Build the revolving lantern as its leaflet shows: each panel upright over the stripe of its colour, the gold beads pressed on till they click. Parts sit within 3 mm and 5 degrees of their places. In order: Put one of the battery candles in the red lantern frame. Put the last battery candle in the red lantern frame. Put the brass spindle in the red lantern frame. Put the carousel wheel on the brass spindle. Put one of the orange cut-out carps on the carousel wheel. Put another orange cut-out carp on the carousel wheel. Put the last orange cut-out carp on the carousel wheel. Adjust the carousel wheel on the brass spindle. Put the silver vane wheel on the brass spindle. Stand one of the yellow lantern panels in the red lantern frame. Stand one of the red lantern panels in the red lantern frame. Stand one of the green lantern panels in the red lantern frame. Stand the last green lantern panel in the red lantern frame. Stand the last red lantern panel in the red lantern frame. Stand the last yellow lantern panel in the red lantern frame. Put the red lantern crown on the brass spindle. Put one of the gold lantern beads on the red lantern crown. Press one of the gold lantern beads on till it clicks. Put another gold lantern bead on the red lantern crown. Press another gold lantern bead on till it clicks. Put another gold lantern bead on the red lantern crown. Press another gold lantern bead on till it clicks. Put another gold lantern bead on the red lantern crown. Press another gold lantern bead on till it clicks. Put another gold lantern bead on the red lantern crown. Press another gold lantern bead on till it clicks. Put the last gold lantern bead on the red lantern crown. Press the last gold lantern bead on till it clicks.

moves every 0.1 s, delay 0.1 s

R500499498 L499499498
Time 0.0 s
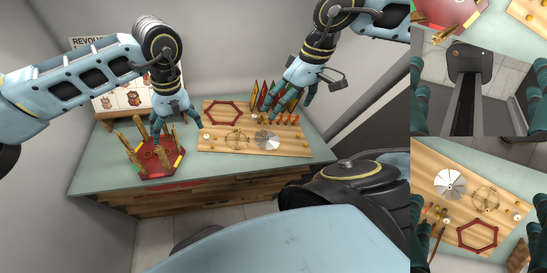C552 R560574338500600500410500457112t519434631i519566631m481566631r481434631e611520281 L481583324500600500590500543112t519566631i519434631m481434631r481566631e422541277 E475553

E490496
E465486
L500500499 E431473
L500500499 E402462
E389457
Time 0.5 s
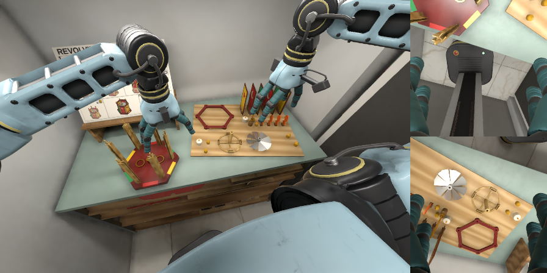C549 R543575346500600500418500443112t519434631i519566631m481566631r481434631e602521297 L467584318500600500582500557112t519566631i519434631m481434631r481566631e416542263 E465549

E398460
E426471
hold
hold
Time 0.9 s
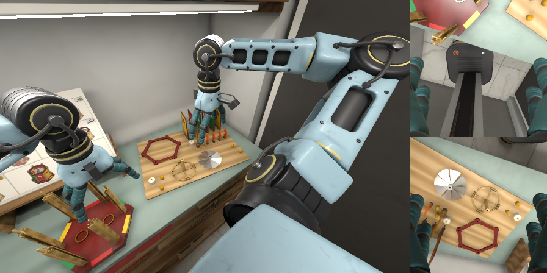C540 R497577352500600500447500415112t519434631i519566631m481566631r481434631e570524330 L438586297500600500553500585112t519566631i519434631m481434631r481566631e412544226 E442540

hold
hold
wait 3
R500500500500501500500
R501502504500504502500e502507503
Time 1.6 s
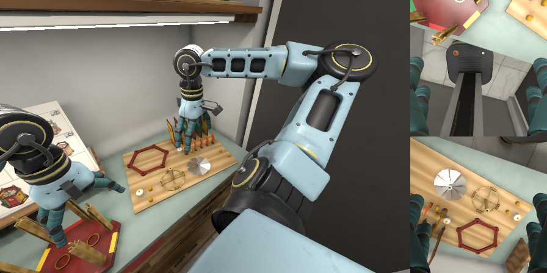C539 R492578351500600500450500413112t519434631i519566631m481566631r481434631e567524332 L435586294500600500550500587112t519566631i519434631m481434631r481566631e413544222 E440539

R503506511498509504500e505517507
R504511519497515506500e508530511
R503519525495520507500e507541516
R498528529494523506500e501551522
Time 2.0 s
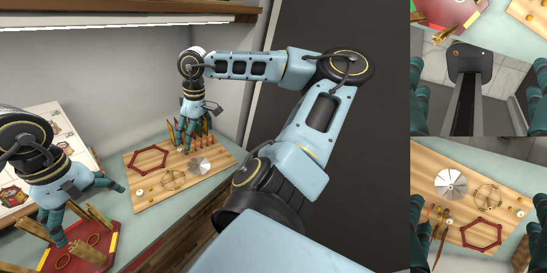C539 R493580355496600497442495419112t519434631i519566631m481566631r481434631e569531335 L436587294500600500550500587112t519566631i519434631m481434631r481566631e413544222 E440539

R491536529493524504500e492557527
R481541526494523501500e482558530
R471542521496521498500e470552532
R464538516499517495500e460542531
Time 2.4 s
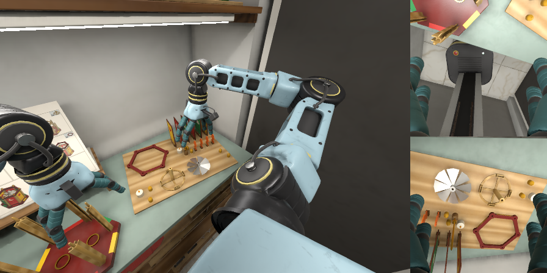C539 R490591364490599491424486437112t519434631i519566631m481566631r481434631e565548343 L435586294500600500550500587112t519566631i519434631m481434631r481566631e412544222 E440539

R461531513503514493500e456531527
R463522510506511492500e457521523
R469514508508509492500e461510517 Le502498501
R477508506508506494500e470504512
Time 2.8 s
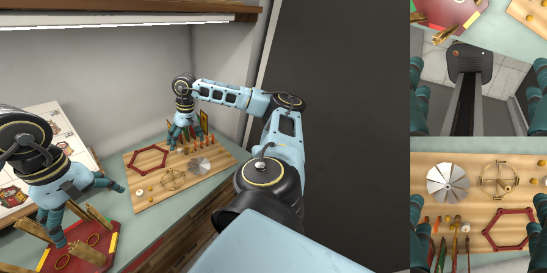C539 R479601369496600494414493449112t519434631i519566631m481566631r481434631e552557350 L436587294500600500550500587112t519566631i519434631m481434631r481566631e413544222 E440539

R486503504506504496500e481501507
Re490500503
hold
hold
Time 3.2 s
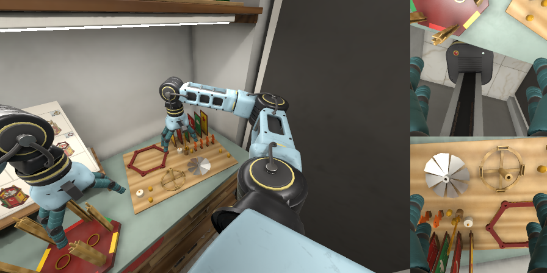C539 R474602371500600499412500453112t519434631i519566631m481566631r481434631e548557352 L436587294500600500550500587112t519566631i519434631m481434631r481566631e413544222 E440539

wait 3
R500498498
R500498497
hold
hold
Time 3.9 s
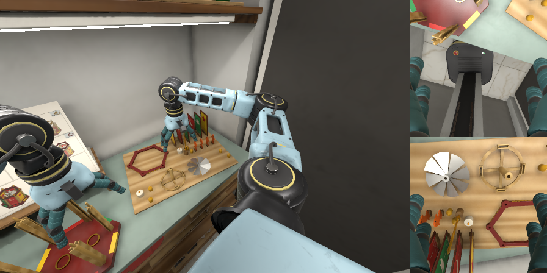C539 R474602371500600500412500453112t519434631i519566631m481566631r481434631e548557352 L436587294500600500550500587112t519566631i519434631m481434631r481566631e413544222 E440539

hold
hold
B498498506
B495495519
B490491534
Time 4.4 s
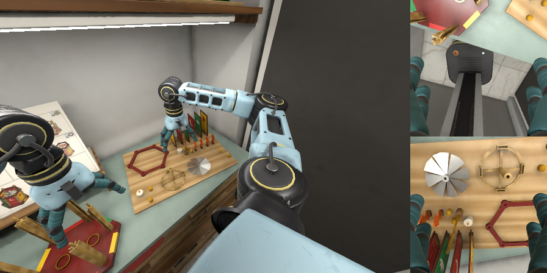C539 R474602371500600500412500453112t519434631i519566631m481566631r481434631e547557353 L436587294500600500550500587112t519566631i519434631m481434631r481566631e414544221 E440539

B487487547
B484484558
B481481568
B479480574
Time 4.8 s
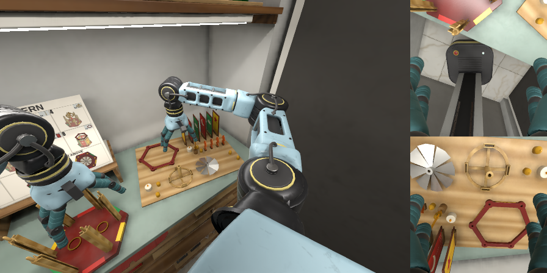C539 R474602371500600500412500453112t519434631i519566631m481566631r481434631e548557352 L436587294500600500550500587112t519566631i519434631m481434631r481566631e413544222 E440539

B479479577
B480479577
B480479574
B481481567
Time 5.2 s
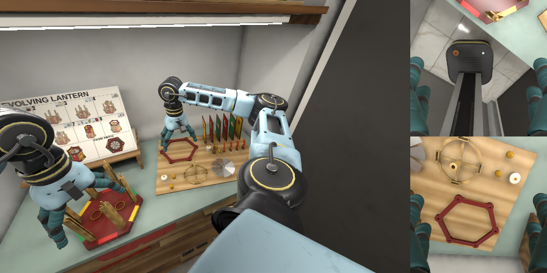C539 R474602371500600500412500453112t519434631i519566631m481566631r481434631e546557354 L436587294500600500550500587112t519566631i519434631m481434631r481566631e414544220 E440539

B484484558
B487487547
B491491533
B495495518
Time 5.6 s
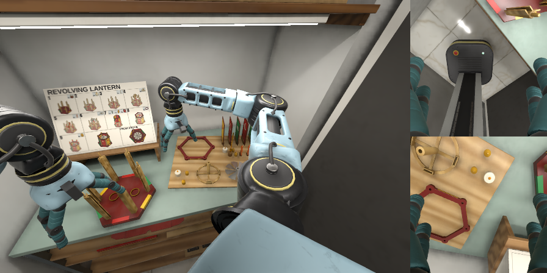C539 R474602371500600500412500453112t519434631i519566631m481566631r481434631e546557353 L435587294500600500550500587112t519566631i519434631m481434631r481566631e413544221 E440539

hold
hold
hold
hold
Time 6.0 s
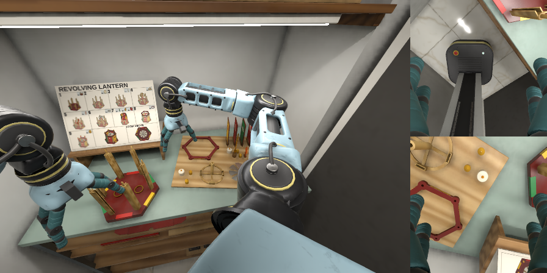C539 R474602370500600500412500453112t519434631i519566631m481566631r481434631e548557352 L436587294500600500550500587112t519566631i519434631m481434631r481566631e413544222 E440539

hold
R501508497t500512500i500488500m500488500r500512500
R500520496
R500536493t500511500i500489500m500489500r500511500
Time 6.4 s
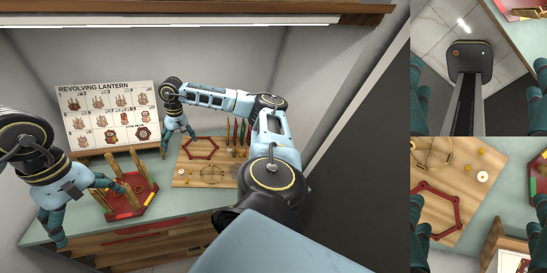C539 R474603370500600500412500453104t519440632i519561632m481561632r481439632e548557352 L436587294500600500550500587112t519566631i519434631m481434631r481566631e413544222 E440539

R501549491t500510499i500490499m500490499r500510499
R502559490t500511500i500489500m500489500r500511500
R502565489t500511500i500489500m500489500r500511500
R502564489t500512500i500489500m500489500r500511500
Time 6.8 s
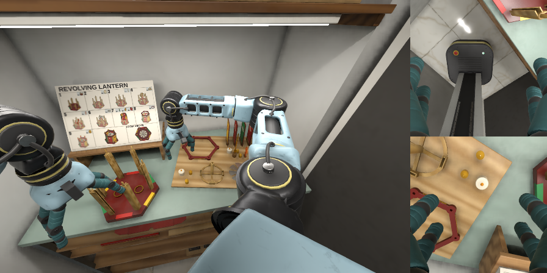C539 R474618368501600500412500453077t519454631i519548631m481548631r481452631e548559352 L436587294500600500550500587112t519566631i519434631m481434631r481566631e413544222 E440539

R501560489t500512500i500489500m500489500r500511500
R501549491500499501500t500512500i500489500m500489500r500511500
R501537492t500505500i500489500m500489500r500511500
R501522495t500505500i500495500m500495500r500505500
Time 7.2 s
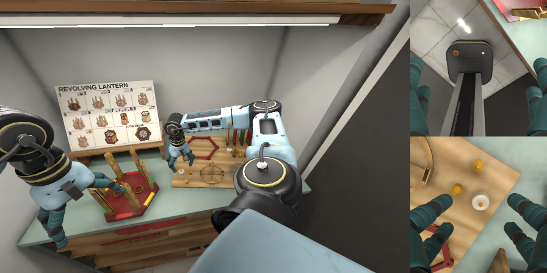C539 R474637366501600499412500452051t519468631i519535631m481535631r481465631e547563352 L436587294500600500550500587112t519566631i519434631m481434631r481566631e413544222 E440539

Ri500495500m500495500r500505500
Rt500507498i500492498m500492498r500508498
Rt500501500i500498500m500498500r500502500
Ri500499500m500499500r500501500
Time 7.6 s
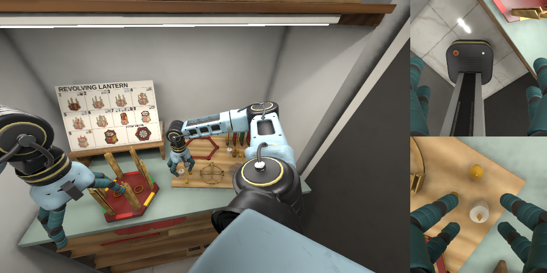C539 R474641365500600499412500452038t519473630i519528631m481528631r481472631e547563352 L436587294500600500550500587112t519566631i519434631m481434631r481566631e413544222 E440539

hold
R500500498
R500505498501500500500
R499510498
R500516498
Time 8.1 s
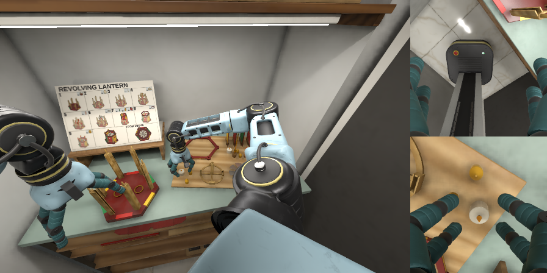C539 R474642365500600500412500452040t519472631i519528631m481528631r481472631e546564352 L436587294500600500550500587112t519566631i519434631m481434631r481566631e413544222 E440539

R500520498501500500500
R500520499
R500518499
R500512498
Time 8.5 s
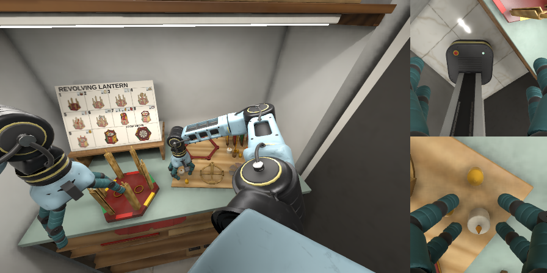C539 R474649365500600500412500452040t519472631i519528631m481528631r481472631e544565352 L436587294500600500550500587112t519566631i519434631m481434631r481566631e413544222 E440539

hold
hold
R501500499t500505500i500495500m500495500r500505500
hold
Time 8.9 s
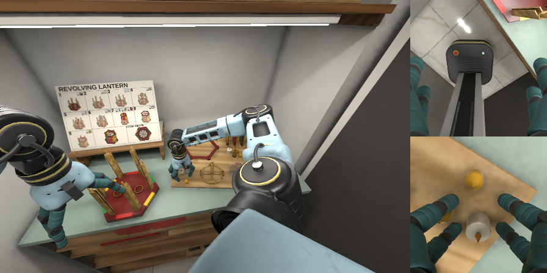C539 R474650364500600501412500452039t519473631i519527631m481527631r481473631e544566353 L436587294500600500550500587112t519566631i519434631m481434631r481566631e413544222 E440539

Rt500505500i500495500m500495500r500505500
Rt500503499i500496499m500496499r500504499
Rt500510497i500485496m500485496r500515496
Rt500504499i500494499m500494499r500506499
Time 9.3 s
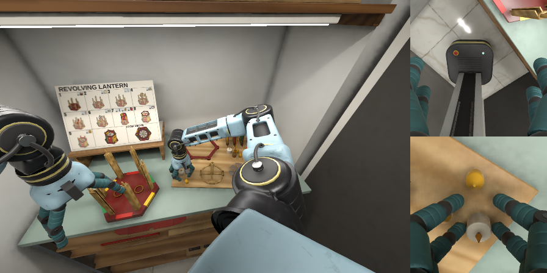C539 R474650365500600501412500452025t519479630i519520630m481521631r481479631e544566352 L436587294500600500550500587112t519566631i519434631m481434631r481566631e413544222 E440539

R500498499t500508498i500487496m500486496r500514496
R500494499t500496502i500506502m500500501r500500501
R500489499
R500484498
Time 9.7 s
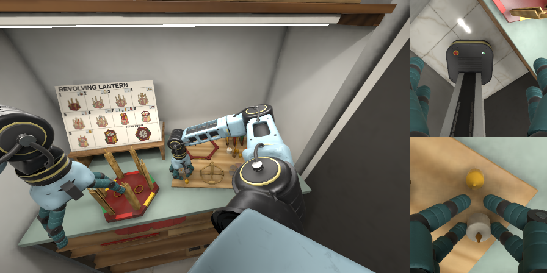C539 R474649365500600501412500452020t519481631i519517630m481522631r481478631e544566352 L436587294500600500550500587112t519566631i519434631m481434631r481566631e413544222 E440539

R500480498
R500479498
R500480499
R501486499m500499499r500501499
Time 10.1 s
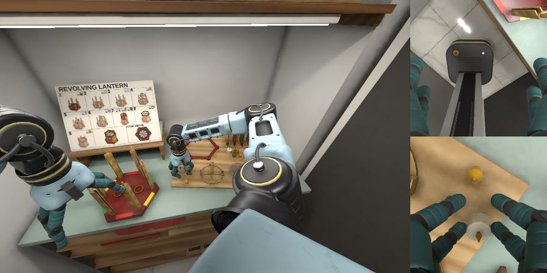C539 R474643365500600501412500452026t519479631i519521631m481522632r481478632e546564352 L436587294500600500550500587112t519566631i519434631m481434631r481566631e413544222 E440539

hold
hold
Rm500498499r500502499
hold
hold
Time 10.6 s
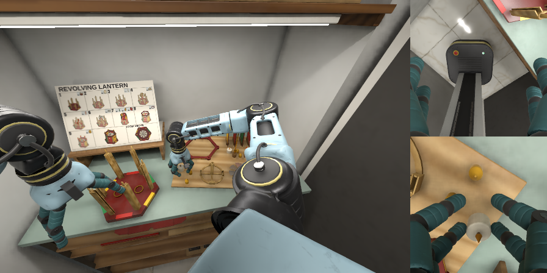C539 R474642365500600501412500452026t519479631i519521631m481522631r481478631e546564352 L436587294500600500550500587112t519566631i519434631m481434631r481566631e413544222 E440539

R495491497500497500500
R490482495500494500500
R481468492500489500500m500498500r500502500
R474457489500486500500
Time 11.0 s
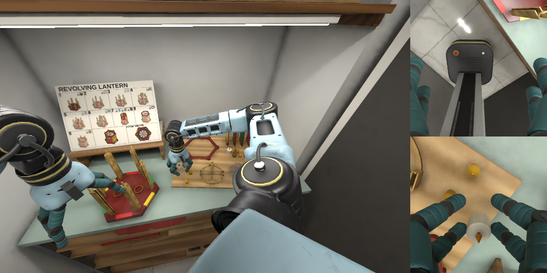C539 R472637364500600501415500448026t519479631i519521631m481522631r481478631e545563352 L436587294500600500550500587112t519566631i519434631m481434631r481566631e413544222 E440539

R468447487500482500500e477494506
R464440485500479500500
R462435485500477500500
R460434484500476500500m500497500
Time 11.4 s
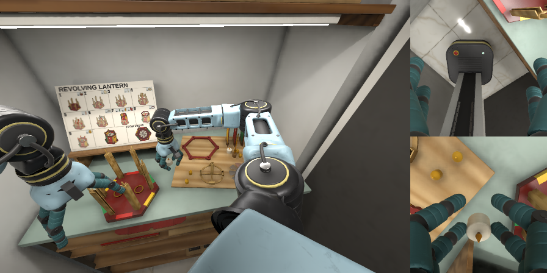C539 R461620360500600501427500431026t519479631i519521631m481522631r481478631e538562354 L436587294500600500550500587112t519566631i519434631m481434631r481566631e413544222 E440539

R456437482500473500500r500503500
R451442480500471500500
R443454477500466500500m500497499r500503499
R436466475500463500500
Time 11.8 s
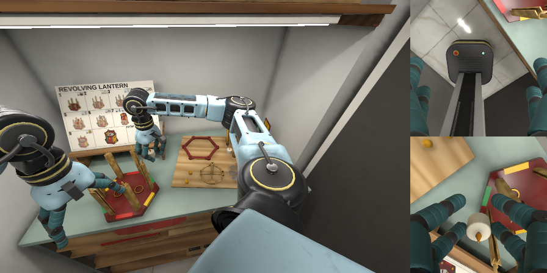C539 R446602355500600500451500413026t519479631i519521631m481521632r481479632e522559355 L436587294500600500550500587112t519566631i519434631m481434631r481566631e413544222 E440539

R431477473500460501500
R431483472501459501500
R435486473501461501500r500503499
R443489476501465501500
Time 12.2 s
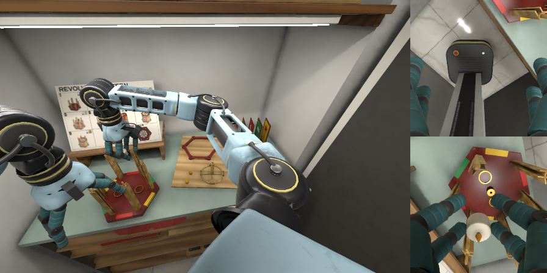C539 R426596347500600499492499400026t519479631i519521631m481521631r481479631e501557350 L436587294500600500550500587112t519566631i519434631m481434631r481566631e413544222 E440539

R454491481501472502500
R466494486501480502500
R479496491501488502500m500497499
hold
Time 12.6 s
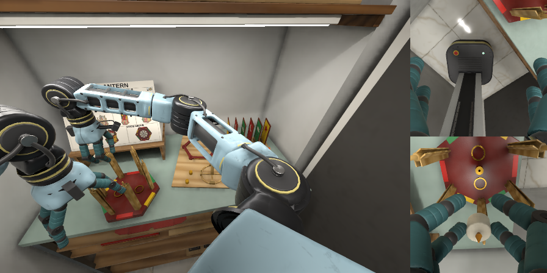C539 R413593342499600500518500402026t519479631i519521631m481521631r481479631e489554343 L436587294500600500550500587112t519566631i519434631m481434631r481566631e413544222 E440539

hold
hold
hold
R501509498500500500500
R501520498m500497499r500504500
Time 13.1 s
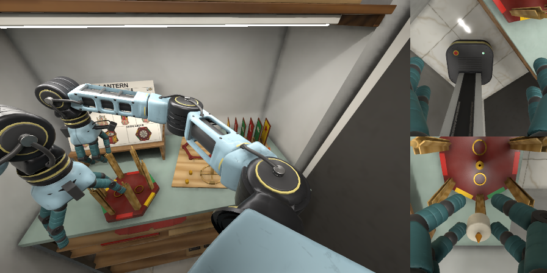C539 R412593342499600500520500402026t519479631i519521631m481521631r481479631e488554342 L436587294500600500550500587112t519566631i519434631m481434631r481566631e413544222 E440539

R501535498
R501548498r500504499
R501558498
R502565498
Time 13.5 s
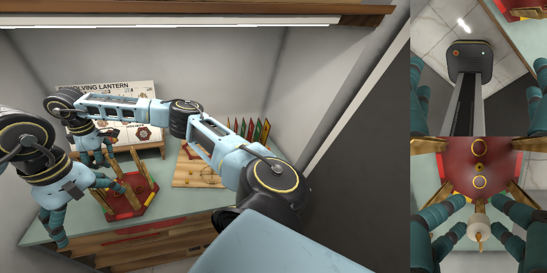C539 R412604341499600500520500402026t519479631i519521631m481521631r481479631e489560343 L436587294500600500550500587112t519566631i519434631m481434631r481566631e413544222 E440539

R502569498
R502569498500499500500
R502566498
R502560498
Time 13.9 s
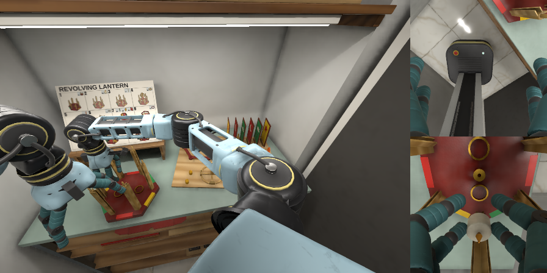C539 R412626341500600499520500402026t519479631i519521631m481521631r481479631e489569342 L436587294500600500550500587112t519566631i519434631m481434631r481566631e413544222 E440539

R501549498500500501500
R501536498r500503499
R501521498
R501510498
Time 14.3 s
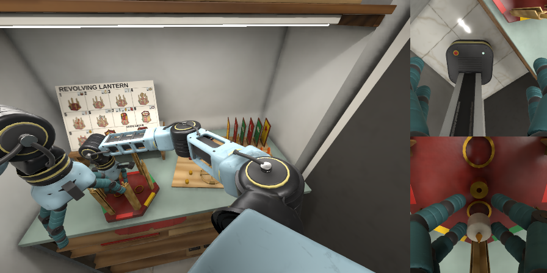C539 R412641341499600499521499402026t519479631i519521631m481521631r481479631e489574340 L436587294500600500550500587112t519566631i519434631m481434631r481566631e413544222 E440539

hold
hold
Rm500496499
hold
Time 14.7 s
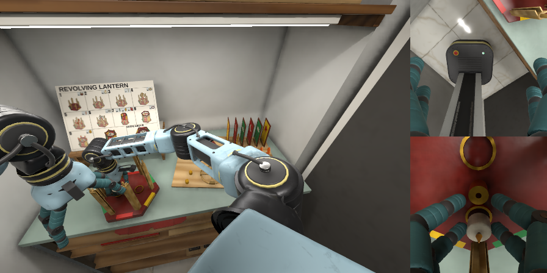C539 R412643341499600499521500402026t519479631i519521631m481521631r481479631e489575340 L436587294500600500550500587112t519566631i519434631m481434631r481566631e413544222 E440539

R501500499
R501503499
R501507499
R501510499
R501510498
R501507498
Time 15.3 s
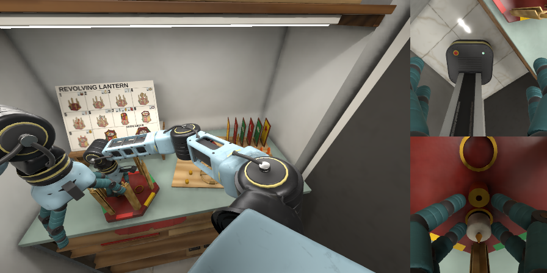C539 R412645341499600499521499402026t519479631i519521631m481521631r481479631e489576340 L436587294500600500550500587112t519566631i519434631m481434631r481566631e413544222 E440539

hold
R501501499m500495499
hold
hold
hold
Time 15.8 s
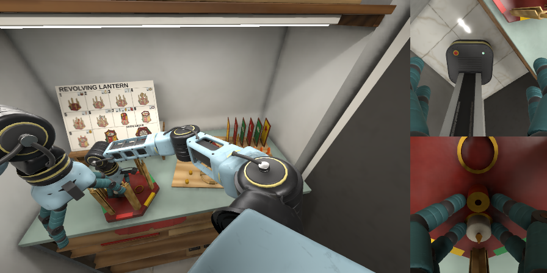C539 R413647341499600499521500402026t519479631i519521631m481521631r481479631e489577340 L436587294500600500550500587112t519566631i519434631m481434631r481566631e413544222 E440539

hold
R501500500
hold
hold
Rr500503500
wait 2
Rt500493500i500507500m500503499r500496500
Rm500504499r500494500
Rm500505499r500493499
Rm500504500r500496500
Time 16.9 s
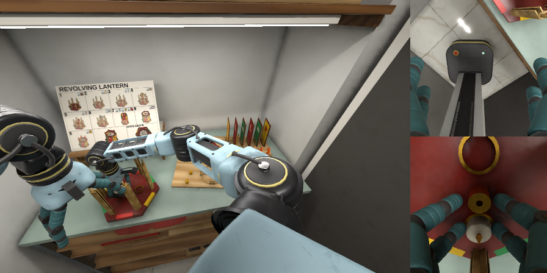C539 R413647341499600499521500402037t519473631i519526631m481524630r481475631e489577339 L436587294500600500550500587112t519566631i519434631m481434631r481566631e413544222 E440539

Rm500503501
hold
R501494498
R501484499
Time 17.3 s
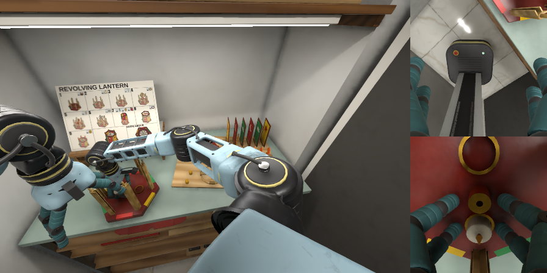C539 R413647341499600499521500402040t519472631i519528631m481527631r481472631e489577340 L436587294500600500550500587112t519566631i519434631m481434631r481566631e413544222 E440539

R504469500
R508453503e509478513
R513440506t500501500i500499500m500499500r500501500
R517430508
